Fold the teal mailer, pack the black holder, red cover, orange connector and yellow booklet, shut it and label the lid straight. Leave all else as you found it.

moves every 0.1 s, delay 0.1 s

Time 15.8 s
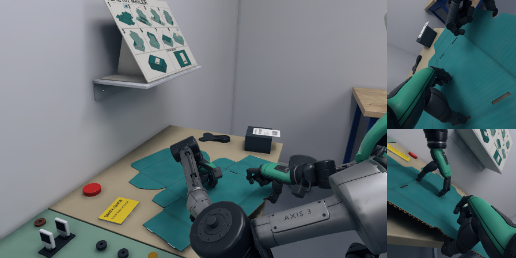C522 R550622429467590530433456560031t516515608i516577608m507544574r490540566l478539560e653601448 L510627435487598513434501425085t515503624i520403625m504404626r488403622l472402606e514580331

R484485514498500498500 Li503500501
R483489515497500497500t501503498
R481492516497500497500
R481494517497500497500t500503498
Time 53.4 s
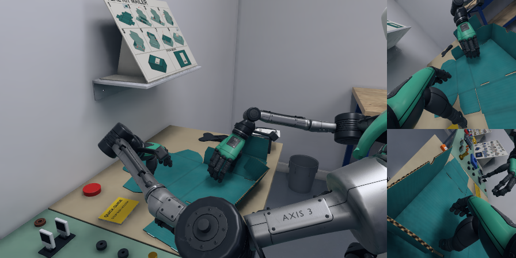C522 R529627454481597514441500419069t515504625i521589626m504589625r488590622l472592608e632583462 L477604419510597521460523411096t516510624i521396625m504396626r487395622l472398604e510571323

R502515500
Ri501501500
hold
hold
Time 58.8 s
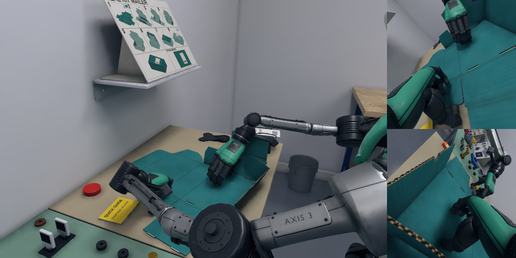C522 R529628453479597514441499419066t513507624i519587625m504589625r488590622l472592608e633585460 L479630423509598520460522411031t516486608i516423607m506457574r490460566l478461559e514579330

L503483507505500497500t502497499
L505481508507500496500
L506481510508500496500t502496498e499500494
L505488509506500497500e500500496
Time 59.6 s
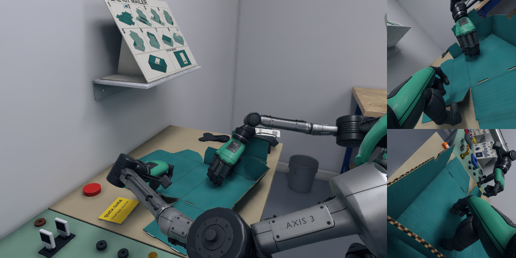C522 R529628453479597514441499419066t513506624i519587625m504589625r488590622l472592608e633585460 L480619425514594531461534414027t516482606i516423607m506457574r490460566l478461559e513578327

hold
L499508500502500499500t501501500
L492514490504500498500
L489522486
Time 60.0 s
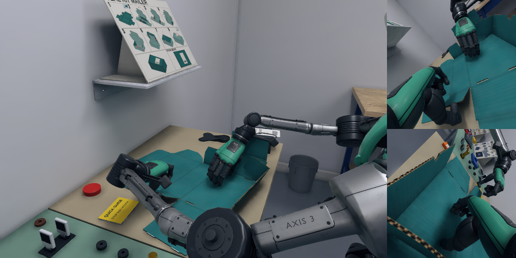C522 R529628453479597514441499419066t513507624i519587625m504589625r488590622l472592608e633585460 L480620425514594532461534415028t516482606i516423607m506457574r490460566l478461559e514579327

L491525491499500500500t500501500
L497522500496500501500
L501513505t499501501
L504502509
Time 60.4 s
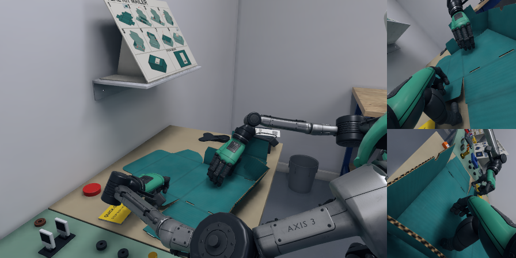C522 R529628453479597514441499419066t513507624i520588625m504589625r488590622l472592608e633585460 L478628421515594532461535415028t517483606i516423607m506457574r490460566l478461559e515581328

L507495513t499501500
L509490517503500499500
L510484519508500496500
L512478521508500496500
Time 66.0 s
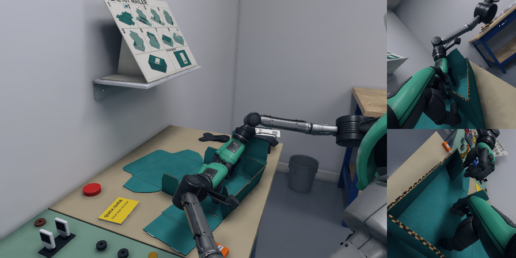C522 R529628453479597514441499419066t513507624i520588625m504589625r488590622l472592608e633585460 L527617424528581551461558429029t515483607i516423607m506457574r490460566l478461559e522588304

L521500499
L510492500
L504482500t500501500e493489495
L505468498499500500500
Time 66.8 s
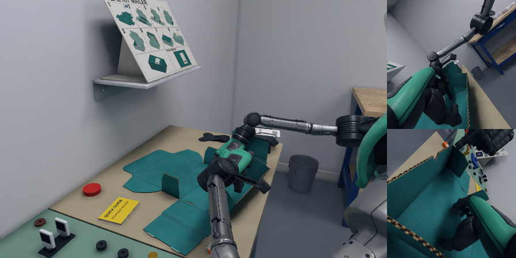C522 R529628453479597514441499419066t513507624i520588625m504589625r488590622l472592608e633585460 L542605419526584548460555426029t516484607i516423607m506457574r490460566l478461559e519581297

L491533508
L481524514t499500500
L482510514
L487501510t499500500
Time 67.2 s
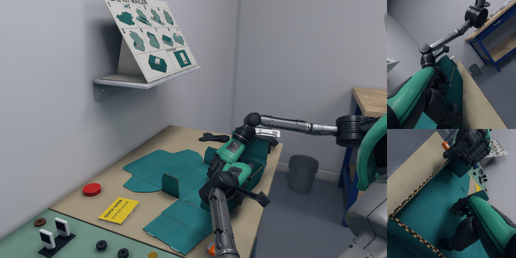C522 R529628453479597514441499419066t513507624i519588625m504589625r488590622l472592608e633585460 L540615421525585547460553426029t516484607i516423607m506457574r490460566l478461559e521584298

L493501505
L500498500
L504496498
L503497498
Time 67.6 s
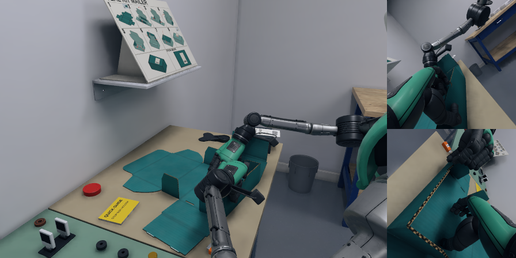C522 R529628453479597514441499419066t513507624i519588625m504589625r488590622l472592608e633585460 L538614421525585547460553425029t516483607i516423607m506457574r490460566l478461559e521585300

hold
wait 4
L498500502
hold
L498500502499500500500
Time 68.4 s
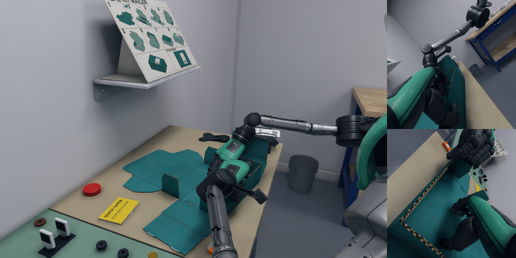C522 R529628453479597514441499419066t513507624i519588625m504589625r488590622l472592608e633585460 L539614421525585547460553426029t516484607i516423607m506457574r490460566l478461559e521584299

hold
hold
L495480501e493488499
L489462498498500501500
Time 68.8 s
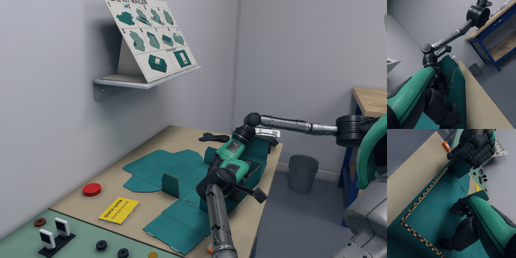C522 R529628453479597514441499419066t513507624i519588625m504589625r488590622l472592608e633585460 L539613421525585547460553425029t516484607i516423607m506457574r490460566l478461559e521584299

L473467492495500502500
L458488487492499503500
L448500484491499504500
L446503483491499504500
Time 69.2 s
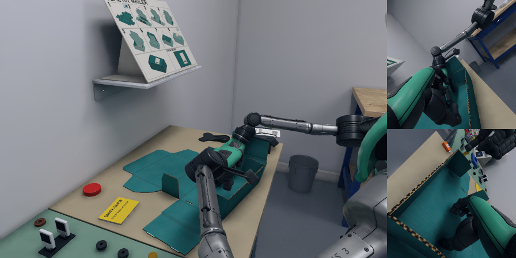C522 R529628453479597514441499419066t513507624i519588625m504589625r488590622l472592608e632585460 L529603417522588542459547422029t516483607i516423607m506457574r490460566l478461559e517576297

L446504484491499504500
L446505484490499505500
L446505484490499505500
L447506482491499505500e492490507
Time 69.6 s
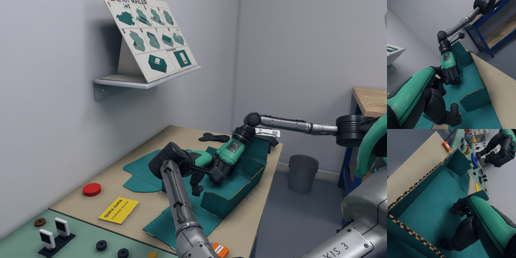C522 R529628453479597514441499419066t513507624i519588625m504589625r488590622l472592608e633585460 L508604410516594531457535416029t516483607i516423607m506457574r490460566l478461559e515573298

L452511478493499504500
L457518473494499503500
L464526469
L471534468
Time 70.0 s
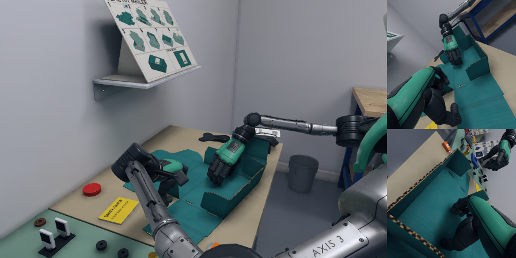C522 R529628453479597514441499419066t513507624i519588625m504589625r488590622l472592608e633585461 L489608400511597521457524413029t516483607i516423607m506457574r490460566l478461559e513570299

L482543478
L491549491
L498542502
L500527504
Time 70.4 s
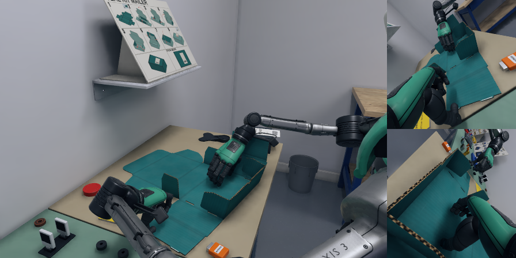C522 R529628453479597514441499419066t513507624i519588625m504589625r488590622l472592608e633585460 L481624390510597521457523413029t516483607i516423607m506457574r490460566l478461559e515574298

L500512503
L500505502
hold
hold
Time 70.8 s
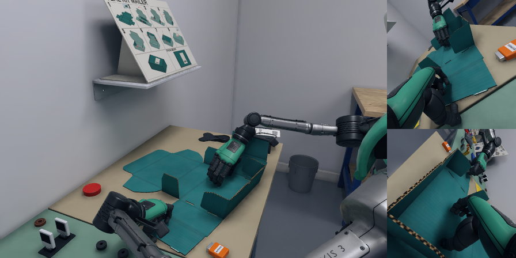C522 R529628453479597514441499419066t513507624i519588625m504589625r488590622l472592608e633585460 L481631391510597520457523413029t515483607i516423607m506457574r490460566l478461559e516576300

L503504500
L505505499t501501500
L505505499
hold
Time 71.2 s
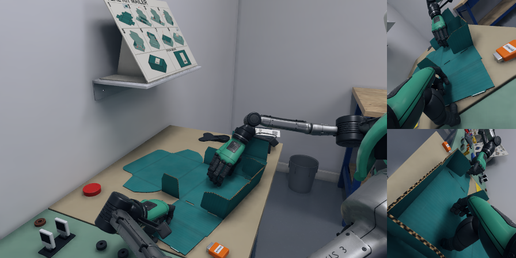C522 R529628453479597514441499419066t513507624i519588625m504589625r488590622l472592608e633585460 L482631391509597520457522413028t514483606i516423607m506457574r490460566l478461559e516576298

Lt503501501
hold
Lt504502501
L501505502
L503505505
L505505507t504502500e499499502
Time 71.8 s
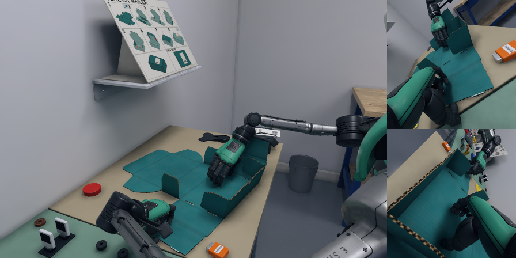C522 R529628453479597514441499419066t513507624i519588625m504589625r488590622l472592608e633585460 L483631391509598520457522413029t515483607i516423607m506457574r490460566l478461559e516576298

L505505508
L504505507
L504505506t503500500
hold
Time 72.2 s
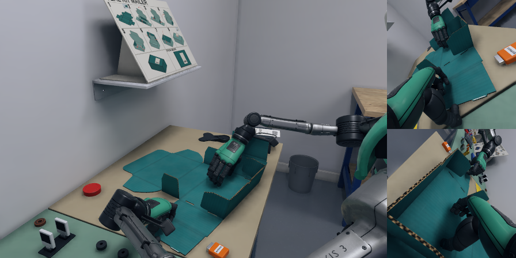C522 R529628453479597514441499419067t513506624i519587625m504589625r488590622l472592608e633585460 L483630392509598520457522413031t516486607i516423607m506457574r490460566l478461559e516575299

Lt503498499
hold
Lt503497499
L504501505t503497499
L505496506t503497499
L505490507502500498500t503496499
L504484508505500497500t502496498
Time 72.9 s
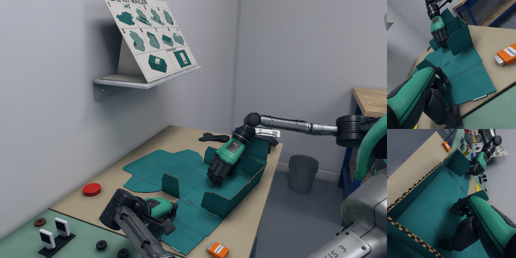C522 R529628453479597514441499419067t513506624i520586625m504589625r488590622l472592608e633585460 L484630392509598519456522413031t517486608i516423607m506457574r490460566l478461559e515575298

L505480509508500495500t501495497
L507479511509500494500t500494497
L510480515506500496500
L512483517503500498500t499496498
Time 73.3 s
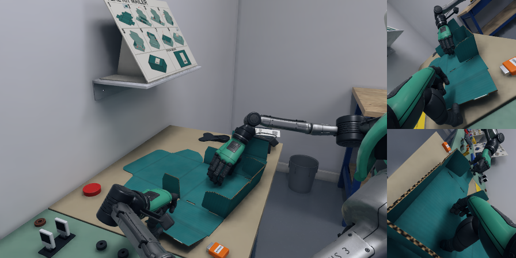C522 R529628454479597514441499419068t512504624i520585625m504589625r488590622l472592608e633585460 L485622393513595528458531415030t518484607i516423607m506457574r490460566l478461559e516575297

L510490515
Lt499501500
Lt499503501
Lt499503501
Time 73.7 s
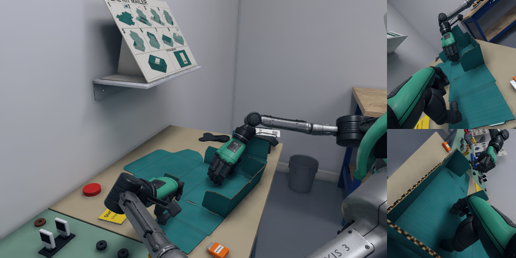C522 R529628454479597514441499419067t512505624i519585625m504589625r488590622l472592608e633585460 L489617398515594530458533416026t517480605i516423607m506457574r490460566l478461559e516574297

Lt499502501
hold
L498503500
R501515501 L493511493496500501500
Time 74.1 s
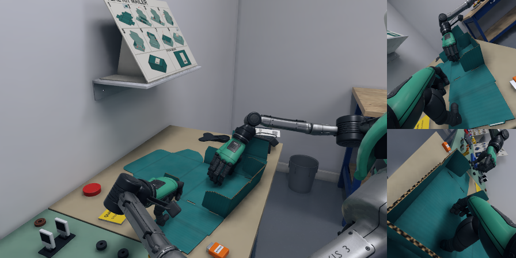C522 R529628454479597514441498419068t512504624i519585625m504589625r488590622l472592608e633585460 L488617398515594530458534416029t516483607i516423607m506457574r490460566l478461559e516574297

L488520485493499503500
R501516500 L487527484492499504500
R501517500 L490529487493500503500
R501518501 L494526494
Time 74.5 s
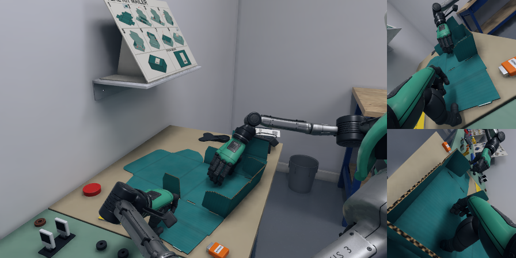C522 R529628454479597514441498419068t512504624i519584625m504589625r488590622l472592608e633585460 L485625392511597523458525413029t516483607i516423607m506457574r490460566l478461559e516574296

R501518501 L497520499498500501500
L498511501
hold
Lt500501500
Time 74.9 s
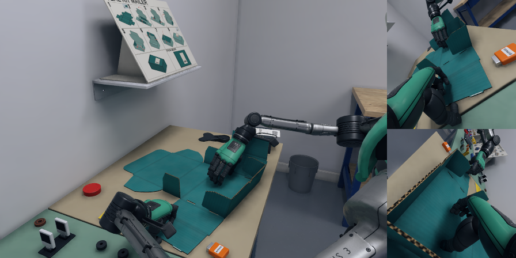C522 R529628454478597514441498419068t512504624i519584625m504589625r488590622l472592608e633585460 L484631390509598520457522412028t516483607i516423607m506457574r490460566l478461559e516576297

L498504502500500499500
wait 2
L500504504t501502500
R500518501 L502503507
R499518499 L504503509
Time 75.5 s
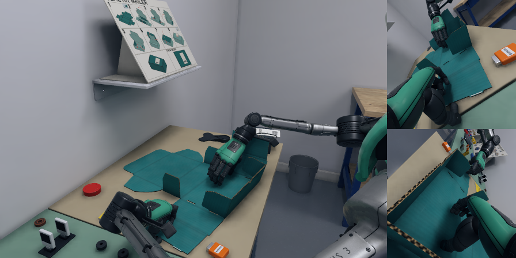C522 R529628454478597514441498419068t512504624i519584625m504589625r488590622l472592608e633585460 L484631391509598520457522412029t516483607i516423607m506457574r490460566l478461559e516576298

L503503509t501502500e499499502
R499518499 L502503507
hold
Lt500498499
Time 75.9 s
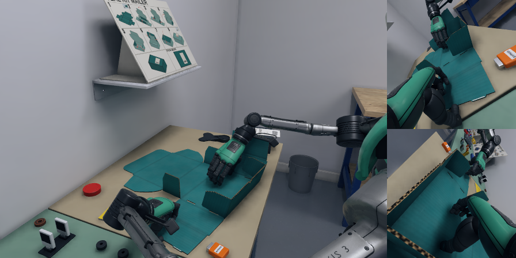C522 R528628453478597514441498419069t512501624i519582625m504589625r488590622l472592608e632585460 L485630392509598520457522412032t516486607i516423607m506457574r490460566l478461559e516575298

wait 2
R499518499 L501504505t501497499
L502504506t501496499
R499518499 L502503506
L502502507
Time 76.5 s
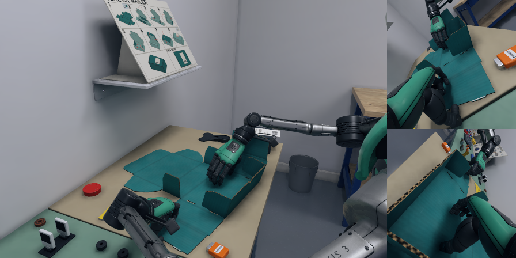C522 R528628453478597513441498419070t512500624i519580624m504589625r488590622l472592608e632585460 L485630392509598519457521412031t516486607i516423607m506457574r490460566l478461559e516575298

L502500507502500498500t501495498
L502499507t500495498
L502496507503500498500t500494497
L503494507503500498500
L503492508504500497500t500493497
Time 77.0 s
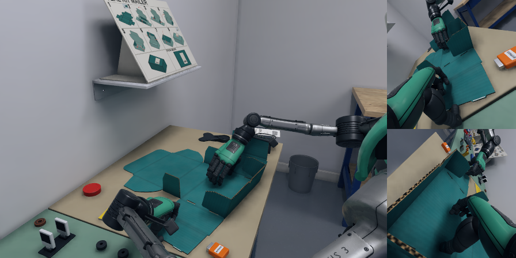C522 R528628453478597513441498419070t512499624i519579624m504589625r488590622l472592608e632585460 L485629392510597522457524413031t516486608i516423607m506457574r490460566l478461559e516575297

L504492508504500497500t500494497
L504495509t500493496
L504498509502500498500
hold
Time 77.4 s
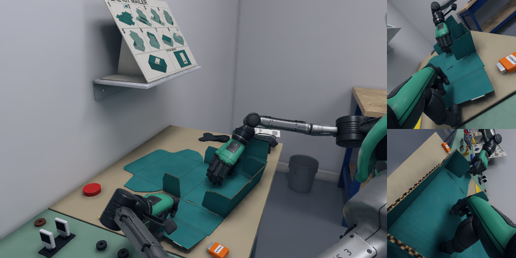C522 R528628453478597513441498419070t512499624i519579624m504589625r488590622l472592608e632585460 L485626392512596525458527413030t516484607i516423607m506457574r490460566l478461559e516575296

hold
hold
L505496511503500498500
L506489513505500497500
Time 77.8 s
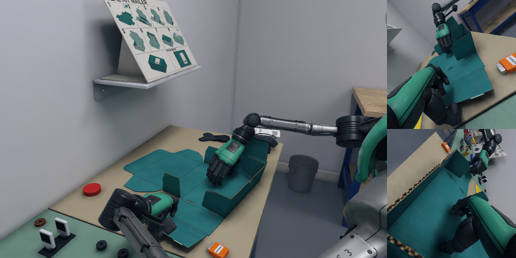C522 R528628453478597513441498419070t512499624i519579624m504589625r488590622l472592608e632585460 L485626392512596525458528414028t516483606i516423607m506457574r490460566l478461559e516575296

L508486515505500497500t500496498
L510487517
L511490519
L511493519
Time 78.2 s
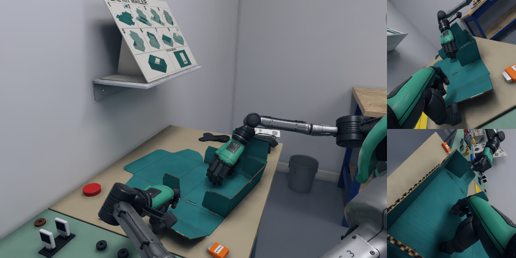C522 R528628453478597513441498419070t512499624i519579624m504589625r488590622l472592608e632585460 L487620394514594530459533415028t516482606i516423607m506457574r490460566l478461559e516574296

L509500516t499498499
Lt499500500
L502509508t499502501
Lt499503501
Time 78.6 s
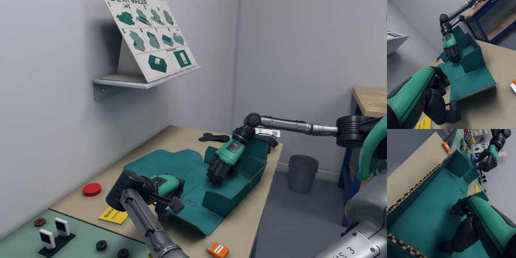C522 R528628453478597514441498419069t512500624i519580624m504589625r488590622l472592608e632585460 L489615398514594530459533415024t516479605i516423607m506457574r490460566l478461559e516573296

Lt500504501
Lt499504501
hold
Lt499503501
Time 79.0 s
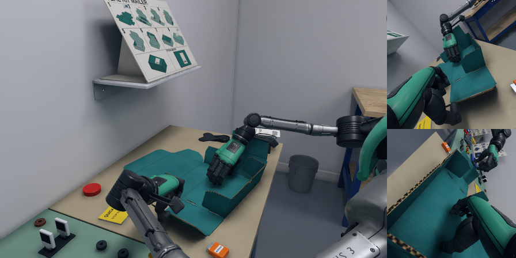C522 R528628453478597514441498419069t512500624i519580624m504589625r488590622l472592608e632585460 L489615398514594530459533415028t516482606i516423607m506457574r490460566l478461559e516573296

hold
hold
Lt500499500
Lt500498499
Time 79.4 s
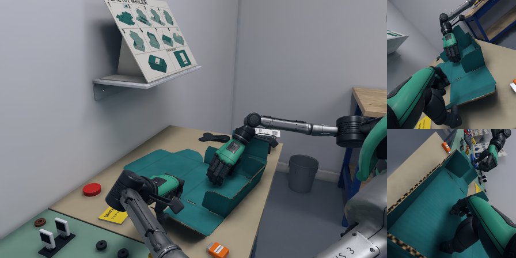C522 R528628453478597514441498419069t512500624i519580624m504589625r488590622l472592608e632585460 L489615397514594530459533415032t515486607i516423607m506457574r490460566l478461559e516573296

L501509506t500497499
L495512497503501498500
R501518501 L489517488504501497500t500497499
L485526484504501497500
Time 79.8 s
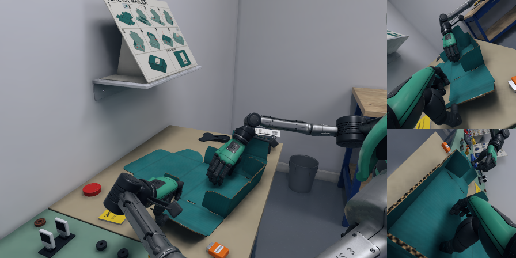C522 R528628453478597513441498419069t512500624i519580624m504589625r488590622l472592608e632585460 L488617396514594531459534416030t516484607i516423607m506457574r490460566l478461559e516574296

R501518502 L485530485504500498500
L491529491500500500500e501505503
L497523499496500501500t500501500
L501512507496500501500
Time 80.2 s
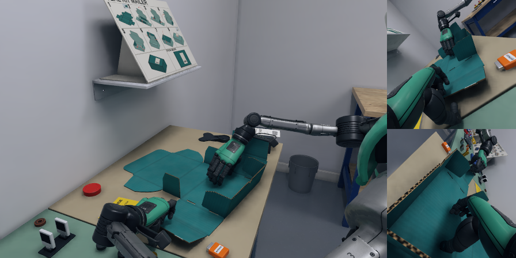C522 R528628453478597514441498419068t512502624i519581624m504589625r488590622l472592608e632585460 L484628391516593533459537417028t516482606i516423607m506457574r490460566l478461559e518577296

L504505511
L506495513
L507490514
L504491510
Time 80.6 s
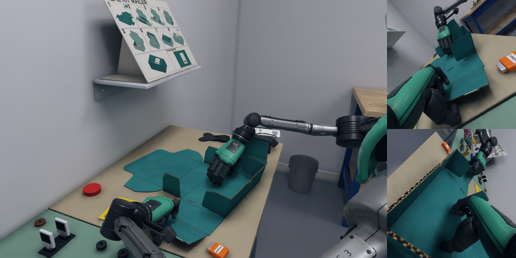C522 R528628453479597514441498419068t512502624i519581624m504589625r488590622l472592608e632585460 L487628394515594531459535416029t516483607i516423607m506457574r490460566l478461559e517577297

L501497505
hold
L498501501500500500500
hold
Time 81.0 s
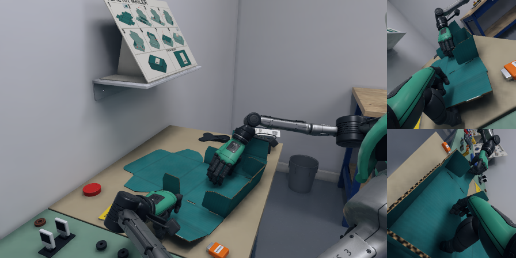C522 R528628453479597513441498419068t512502624i519581624m504589625r488590622l472592608e632585460 L488626396515594531459535416029t516483607i516423607m506457574r490460566l478461559e517577297

hold
L498502504499500500500t501495500i500505501
L499501506498500501500
L499500507497500501500i500505500
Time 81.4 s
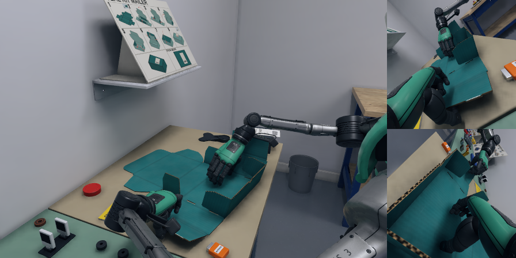C522 R528628453479597514441498419068t512502624i519581624m504589625r488590622l472592608e632585460 L488626396515594530459534415025t516481607i516425608m506457574r490460566l478461559e517577297

L499500505497500501500t500502500i501505500
L498500503497500501500i501505500
L498500501497500501500i501505500
L498500500497500501500i501505500
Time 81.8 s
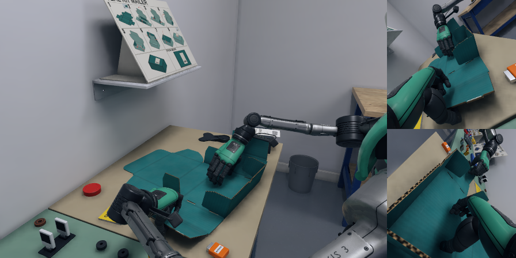C522 R528628453479597513441498419068t512502624i519581624m504589625r488590622l472592608e632585460 L488625397513596527458530414023t516482607i517432608m506457574r490460566l478461559e516576298

Li500505500
L498500501497500501500i500505500
L498500501i500505500
L498499501497500501500i501505500
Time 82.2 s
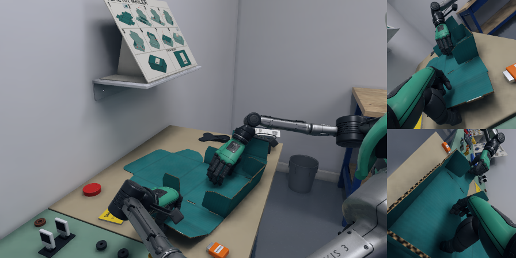C522 R528628453479597514441498419068t512502624i519581624m504589625r488590622l472592608e632585460 L488625397511597523458526413020t516482607i518437608m506457574r490460566l478461559e516575298

L498500500497500501500i501505500
L498500500497500501500i501505500
Li500505500
L498500501498500500500i500505500
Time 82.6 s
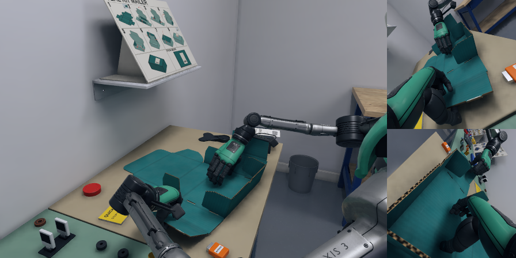C522 R528628453479597514441498419068t512502624i519581624m504589625r488590622l472592608e632585460 L488624396509598520457522412017t516482607i519444608m506457574r490460566l478461559e515574298

Lt500499500i500501500
Lt501494499i501503497m500500499r500500499l501500499
Lt501488497i502508494m500500497r500500497l501500497
Lt501484495i502512491m500500497
